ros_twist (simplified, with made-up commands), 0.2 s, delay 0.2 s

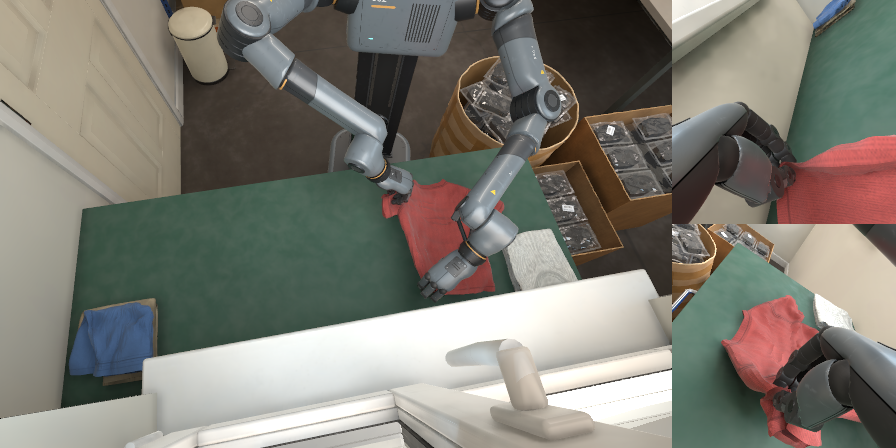R 489 24 107, -1 -1 -100, 3 100 -1, 0, tips 17 44 121, 24 56 124, 6 54 124, -13 51 121. L 748 120 102, 20 -11 -97, -67 71 -21, 0, tips 18 -44 121, 25 -58 124, 6 -56 124, -13 -52 121. Base. Camera 952 -111 974, -38 -2 -93, -8 100 1

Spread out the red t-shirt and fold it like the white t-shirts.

right_twist: {linear: {x: 0.025, y: -0.077, z: -0.078}, angular: {x: 0.01, y: 0.00, z: 0.08}}
right_gripper: {position: 0.000}
right_thumb: {thumb_x: 0.000, thumb_y: 0.000, thumb_z: 0.000}
right_index: {index_x: 0.000, index_y: 0.000, index_z: 0.000}
right_middle: {middle_x: 0.000, middle_y: 0.000, middle_z: 0.000}
right_ring: {ring_x: 0.000, ring_y: 0.000, ring_z: 0.000}
left_twist: {linear: {x: 0.020, y: -0.066, z: -0.070}, angular: {x: -0.12, y: -0.01, z: 0.00}}
left_gripper: {position: 0.000}
left_thumb: {thumb_x: 0.000, thumb_y: 0.000, thumb_z: 0.000}
left_index: {index_x: 0.000, index_y: 0.000, index_z: 0.000}
left_middle: {middle_x: 0.000, middle_y: 0.000, middle_z: 0.000}
left_ring: {ring_x: 0.000, ring_y: 0.000, ring_z: 0.000}
cmd_vel: {linear: {x: 0.000, y: 0.000}, angular: {z: 0.00}}
